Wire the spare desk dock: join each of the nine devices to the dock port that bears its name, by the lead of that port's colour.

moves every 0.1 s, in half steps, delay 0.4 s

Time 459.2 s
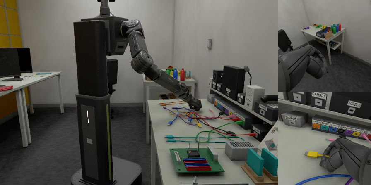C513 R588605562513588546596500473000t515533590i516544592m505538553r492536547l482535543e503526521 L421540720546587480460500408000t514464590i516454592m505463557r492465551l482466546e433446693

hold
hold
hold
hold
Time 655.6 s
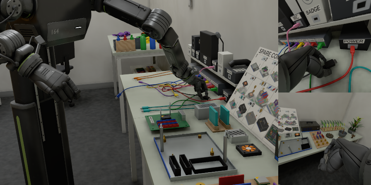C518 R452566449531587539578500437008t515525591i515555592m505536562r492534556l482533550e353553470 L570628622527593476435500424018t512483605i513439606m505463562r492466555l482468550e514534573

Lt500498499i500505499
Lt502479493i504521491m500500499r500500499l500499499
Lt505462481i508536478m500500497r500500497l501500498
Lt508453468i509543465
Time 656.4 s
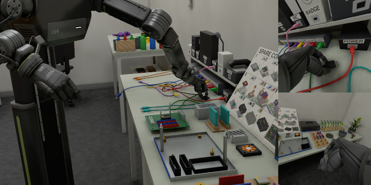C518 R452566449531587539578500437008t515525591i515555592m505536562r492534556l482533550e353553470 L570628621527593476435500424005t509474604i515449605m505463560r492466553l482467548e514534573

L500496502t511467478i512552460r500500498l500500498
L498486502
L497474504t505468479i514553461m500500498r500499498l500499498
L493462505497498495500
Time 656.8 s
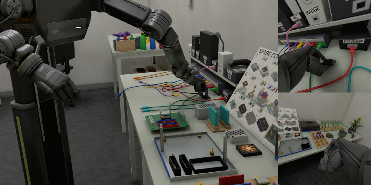C518 R452566449531587539578500437008t515525591i515555592m505536562r492534556l482533550e353553470 L570628621527593476435500424001t511465601i513440606m505463557r492467551l483467546e514534573

L491454506494496491500e510464492
L489454506492494490500t502469479m500499498r500499499l500499499e508466491
L489460506492496490500e505474493
L493474505
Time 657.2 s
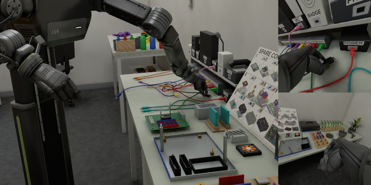C518 R452566449531587539578500437008t515525591i515555592m505536562r492534556l482533550e353553470 L570623622529593476436500423001t517465602i512440605m505463554r492466549l482466544e515531572

L495488503496498497500
Li514554460r499499499
hold
Lt501469480
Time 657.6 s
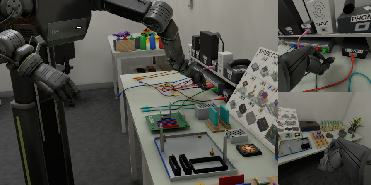C518 R452566449531587539578500437008t515525591i515555592m505536562r492534556l482533550e353553470 L568617623534590473438500422001t516465602i512440605m505462552r492465548l482465543e516527570

L500496502
L497484504
L491470504502498498500
L478450510505492495500
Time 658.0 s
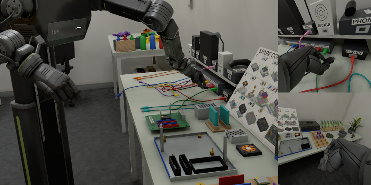C518 R452566449531587539578500437008t515525591i515555592m505536562r492534556l482533550e353553470 L568617622534590472438500422001t516465602i512440605m505462552r491464547l482465543e516526570

L464434517505484493500e492458468
L455416534508476489500t501469480i513554459e497438473
L449410553510468490500e503434486
L454420581512460492500e509444504
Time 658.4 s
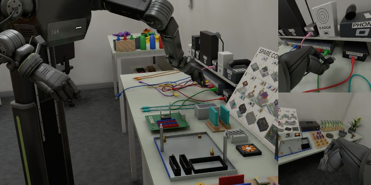C518 R452566449531587539578500437008t515525591i515555592m505536562r492534556l482533550e353553470 L567612623536590474439501421001t515465602i512440605m505462552r491464547l482465543e515523568

L462434601509456494500e516460521
L471448617509454494500e522474535
L478456622509454496500
L492474625509458496500
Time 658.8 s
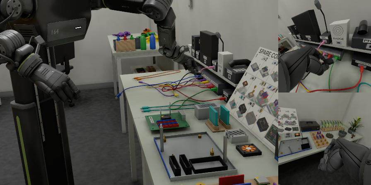C518 R452566449531586539578500437008t515525591i515555592m505536562r492534556l482533550e353553470 L559597632545588487455509411002t512466602i512440605m505462552r491464547l482465543e516512565

L506494627509464496500
L520516626509470496500t512469480i511553460
L531530622509476496500
L538536609507480495500t515470481
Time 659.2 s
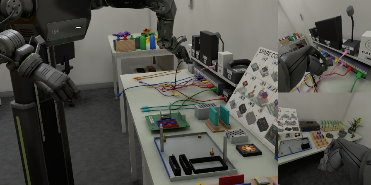C518 R452566449531586539578500437008t515525591i515555592m505536562r492534556l482533550e353553470 L555589656549587506484516403001t505465601i514441605m505462552r491464547l482465543e520509573

L543538592507484497500
L547534564504488499500t515469480i511552460
L550532538504490499500
L548526517502492498500
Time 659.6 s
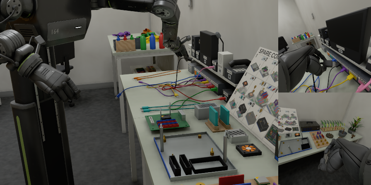C518 R452566449531587539578500437008t515525591i515555592m505536562r492534556l482533550e353553470 L561594678549585518499521402001t505465601i514442605m505462552r491464547l482465543e524518587

L539520508500494498500
L526512503500496500500t509468479i513552461
L514506503
hold
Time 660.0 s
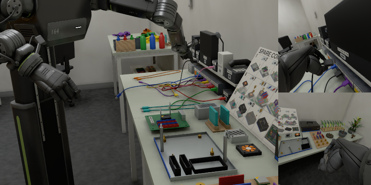C518 R452566449531587539578500437008t515525591i515555592m505536562r492534556l482533550e353553470 L569599685548585522505522403002t511467602i513441605m505462552r491464547l482465543e523527596

hold
Lt500468479
hold
hold
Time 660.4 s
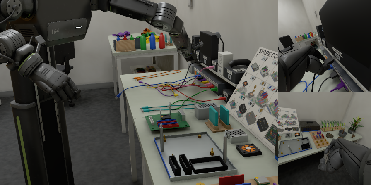C518 R452566449531587539578500437008t515525591i515555592m505536562r492534556l482533550e353553470 L573601685548585523507522403002t518467602i512442605m505462552r491464547l482465543e523530598

hold
Lt499468480
L498498500
hold
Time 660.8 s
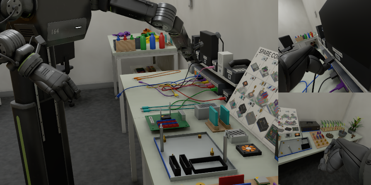C518 R452566449531587539578500437008t515525591i515555592m505536562r492534556l482533550e353553470 L573601685548585523507522403002t518467602i512442605m505462552r491464547l482465543e523530598

Lt498468480i513552460
hold
hold
hold
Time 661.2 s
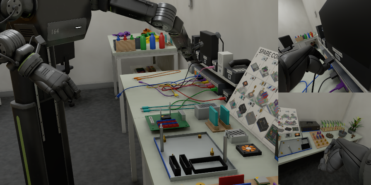C518 R452566449531587539578500437008t515525591i515555592m505536562r492534556l482533550e353553470 L573601685548585523507522403002t517467602i512442605m505462552r491464547l482465543e523530598

hold
hold
Lt507468480
hold
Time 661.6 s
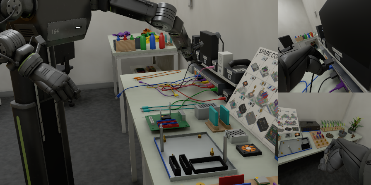C518 R452566449531587539578500437008t515525591i515555592m505536562r492534556l482533550e353553470 L573601685548585523507522403002t511467603i512442605m505462552r491464547l482465543e523530598

Lt510468480
L500500500500492500500
L502500502500484500500
L506500503500476500500
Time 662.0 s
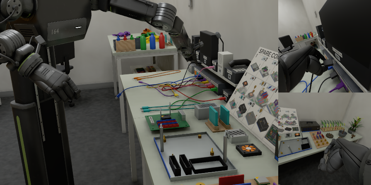C518 R452566449531587539578500437008t515525591i515555592m505536562r492534556l482533550e353553470 L573601685548585523507522403002t508467602i513442605m505462552r491464547l482465543e523530598

L505500505500472500500
L505498505500472500500
L506498503500476500500
L504498503500484500500
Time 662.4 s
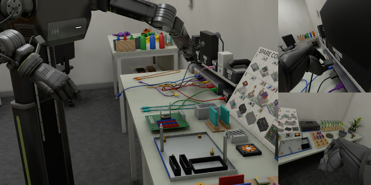C518 R452566449531587539578500437008t515525591i515555592m505536562r492534556l482533550e353553470 L573601685546585527515522404002t510467603i513442605m505462552r491464547l482465543e522531598

hold
hold
Lt509467479
L498500500
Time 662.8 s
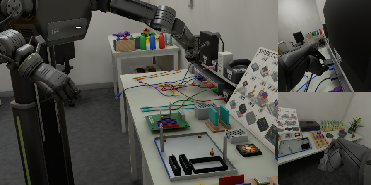C518 R452566449531587539578500437008t515525591i515555592m505536562r492534556l482533550e353553470 L574601686541585533529522407002t510467603i513442605m505462552r491464547l482465543e522532599

hold
L498498500493500497500
L498494502485500493500
L500492502475500491500
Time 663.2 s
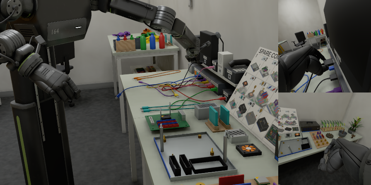C518 R452566449531587539578500437008t515525591i515555592m505536562r492534556l482533550e353553470 L574601686541585534530522407003t511467603i513442605m505462552r491464547l482465543e522533600

L500492502470500488500
L500494500470500488500
L500496500475500491500
L500496500485500495500
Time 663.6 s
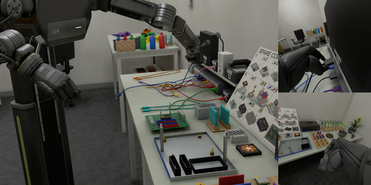C518 R452566449531587539578500437008t515525591i515555592m505536562r492534556l482533550e353553470 L575600686544586527531514406003t512468603i512442605m505462552r491464547l482465543e524527602

hold
L498498500496500499500
hold
hold
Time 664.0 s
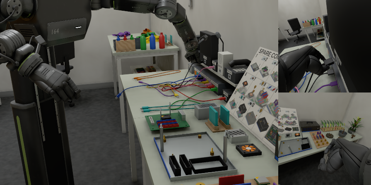C518 R452566449531587539578500437008t515525591i515555592m505536562r492534556l482533550e353553470 L575600686549586514531498405003t513468603i512442605m505462552r491464547l482465543e526517609

hold
L498498500504504501500
L498498500506510503500
L498498500509514506500
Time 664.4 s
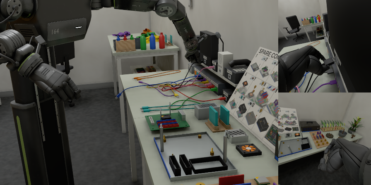C518 R452566449531587539578500437008t515525591i515555592m505536562r492534556l482533550e353553470 L575600686549586513531496405003t513468603i512442605m505462552r491464547l482465543e526516610

L498498502511518508500
L498500502511516508500
L498500502507512505500
L498498500504508503500
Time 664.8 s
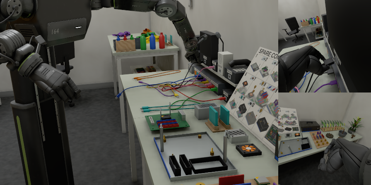C518 R452566449531587539578500437008t515525591i515555592m505536562r492534556l482533550e353553470 L575600686548587513526500403003t513468603i512442605m505462552r491464547l482465543e526516609

L498498500502504500500
hold
L498498502
hold
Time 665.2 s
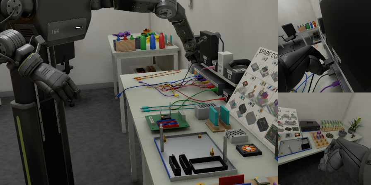C518 R452566449531587539578500437008t515525591i515555592m505536562r492534556l482533550e353553470 L575600686546588513519505402003t513468603i512442605m505462552r491464547l482465543e526518608

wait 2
L498496502498504502500
L498494502495508503500t504467479
L500494500496508501500
L502496500
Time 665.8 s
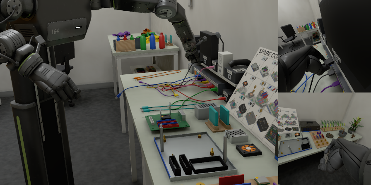C518 R452566449531587539578500437008t515525591i515555592m505536562r492534556l482533550e353553470 L575600686546588514518506402003t514468603i512442605m505462552r491464547l482465543e526518608

L504498501
L506498501
L506498501
L506498501
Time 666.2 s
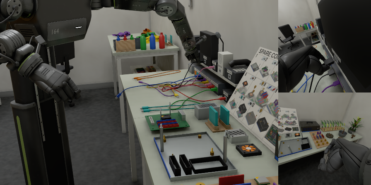C518 R452566449531587539578500437008t515525591i515555592m505536562r492534556l482533550e353553470 L575599686545589510514504401003t513468603i512442605m505462552r491464547l482465543e526515610

L506498501
hold
hold
hold
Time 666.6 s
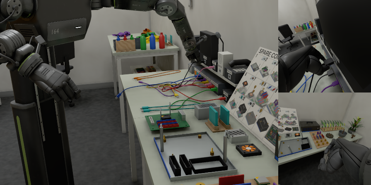C518 R452566449531587539578500437008t515525591i515555592m505536562r492534556l482533550e353553470 L576599686545589510514504401003t513468603i512442605m505462552r491464547l482465543e526515611

hold
hold
hold
hold
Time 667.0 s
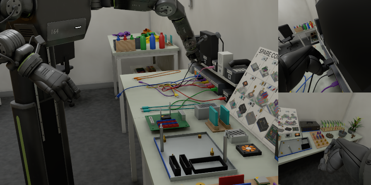C518 R452566449531587539578500437008t515525591i515555592m505536562r492534556l482533550e353553470 L576599686545589510514504401003t512468603i512442605m505462552r491464547l482465543e526516611

hold
hold
hold
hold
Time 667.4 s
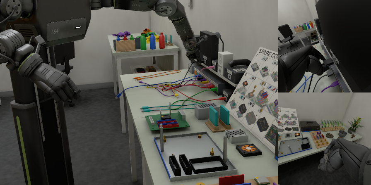C518 R452566449531587539578500437008t515525591i515555592m505536562r492534556l482533550e353553470 L577599686545589510514504401003t512468603i512442605m505462552r491464547l482465543e526516611

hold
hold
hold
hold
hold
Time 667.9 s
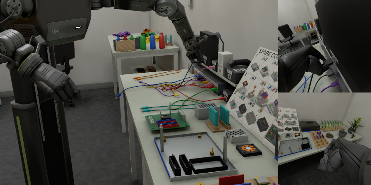C518 R452566449531587539578500437008t515525591i515555592m505536562r492534556l482533550e353553470 L577599686545589510514504401003t512468603i512442605m505462552r491464547l482465543e526516611

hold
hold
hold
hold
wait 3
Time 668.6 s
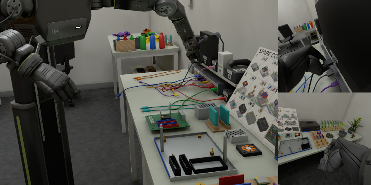C518 R452566449531587539578500437008t515525591i515555592m505536562r492534556l482533550e353553470 L577599686545589510514504401003t512468603i512442605m505462552r491464547l482465543e526516611

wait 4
L496498501
L491498502
hold
L494498501
hold
hold
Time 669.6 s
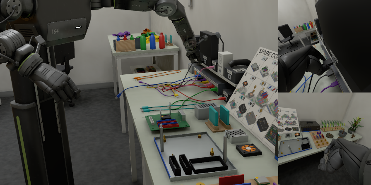C518 R452566449531587539578500437008t515525591i515555592m505536562r492534556l482533550e353553470 L576599686546588510514504401003t513468603i512442605m505462552r491464547l482465543e526515611

Lt503467480
hold
hold
hold
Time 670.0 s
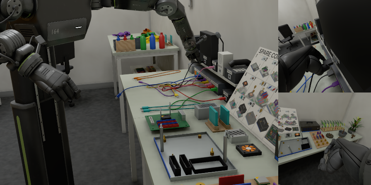C518 R452566449531587539578500437008t515525591i515555592m505536562r492534556l482533550e353553470 L576599686546588510514504401003t513468603i512442604m505462552r491464547l482465543e526515611

hold
hold
hold
hold
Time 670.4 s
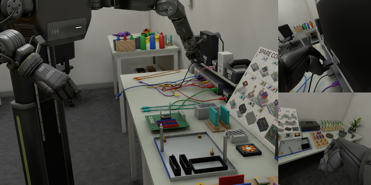C518 R452566449531587539578500437008t515525591i515555592m505536562r492534556l482533550e353553470 L576599686546588510514504401003t512468603i512442604m505462552r491464547l482465543e526515611

hold
hold
hold
hold
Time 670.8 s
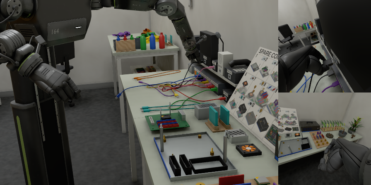C518 R452566449531587539578500437008t515525591i515555592m505536562r492534556l482533550e353553470 L576599686546588510514504401003t512468603i512443604m505462552r491464547l482465543e526515611

hold
hold
hold
hold
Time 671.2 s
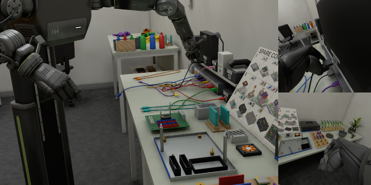C518 R452566449531587539578500437008t515525591i515555592m505536562r492534556l482533550e353553470 L576599686546588510514504401003t512468603i512443604m505462552r491464547l482465543e526515611

hold
Lt506466479
hold
hold
hold
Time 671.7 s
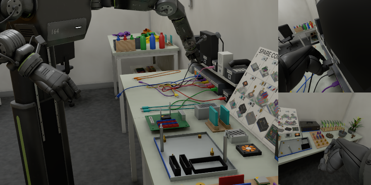C518 R452566449531587539578500437008t515525591i515555592m505536562r492534556l482533550e353553470 L576599686546588510514504401003t512468603i512443604m505462552r491464547l482465543e526515611

hold
hold
hold
hold
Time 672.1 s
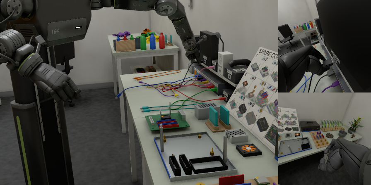C518 R452566449531587539578500437008t515525591i515555592m505536562r492534556l482533550e353553470 L576599686546588510514504401003t512468603i512443604m505462552r491464547l482465543e526515611

hold
hold
hold
hold
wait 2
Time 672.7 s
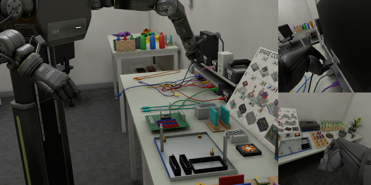C518 R452566449531587539578500437008t515525591i515555592m505536562r492534556l482533550e353553470 L576599686546588510514504401003t513469603i512443604m505462552r491464547l482465543e526515611

hold
hold
hold
hold
hold
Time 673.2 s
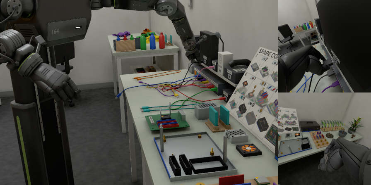C518 R452566449531587539578500437008t515525591i515555592m505536562r492534556l482533550e353553470 L576599686546588510514504401003t513469603i512443604m505462552r491464547l482465543e526515611

Lt503466479
hold
hold
hold
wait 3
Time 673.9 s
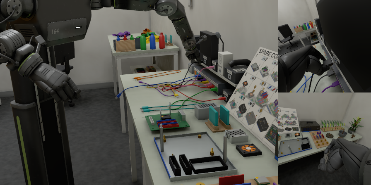C518 R452566449531587539578500437008t515525591i515555592m505536562r492534556l482533550e353553470 L576599686546588510514504401003t511468603i512443604m505462552r491464547l482465543e526515611

hold
hold
Lt508467479
hold
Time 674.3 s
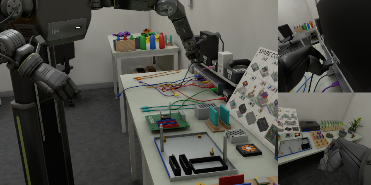C518 R452566449531587539578500437008t515525591i515555592m505536562r492534556l482533550e353553470 L576599686546588510514504401003t510468603i513443604m505462552r491464547l482465543e526515611

hold
hold
hold
L498498502t509467479
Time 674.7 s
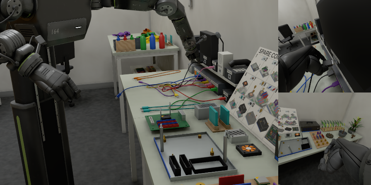C518 R452566449531587539578500437008t515525591i515555592m505536562r492534556l482533550e353553470 L576599686546588510514504401003t509468603i513443604m505462552r491464547l482465543e526515611

Lt509470482i511548468
L497498504t507472485i510546472
Lt506474486i510545473
Lt503475487
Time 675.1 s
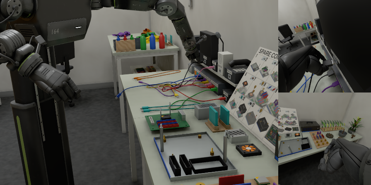C518 R452566449531587539578500437008t515525591i515555592m505536562r492534556l482533550e353553470 L576599686546588510514504401003t510468603i513443604m505462552r491464547l482465543e526515611

Lt502475488i510544474
Lt501473487i509541476
Lt502470486i509539477
Lt502468485i508537478
